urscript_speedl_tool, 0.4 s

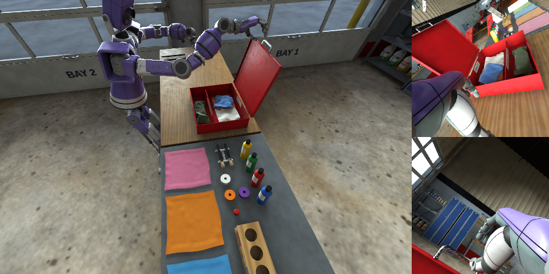R 285 359 1029, 72 68 13, 67 -73 13, 36, tips 15 21 124, 21 72 125, 4 72 125, -13 73 122. L -57 671 1355, 7 99 -8, -65 10 75, 53, tips 15 0 125, 15 -94 125, 6 -43 75, -10 -40 66. Base. Camera 1734, -1 76 64, 100 2 0

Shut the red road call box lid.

speedl(in_tool([0.005, 0.004, 0.031, 0.00, 0.00, 0.00]), a=5) # right
rq_move(181) # right
set_thumb([0.001, 0.022, -0.003]) # right
set_index([0.000, -0.010, 0.000]) # right
set_middle([0.000, -0.005, 0.000]) # right
set_ring([0.000, -0.006, 0.000]) # right
speedl(in_tool([0.000, 0.000, 0.000, 0.00, 0.00, 0.00]), a=5) # left
rq_move(114) # left
set_thumb([0.000, 0.000, 0.000]) # left
set_index([0.000, 0.000, 0.000]) # left
set_middle([0.000, 0.000, 0.000]) # left
set_ring([0.000, 0.000, 0.000]) # left
set_base([0.001, 0.000, 0.000])
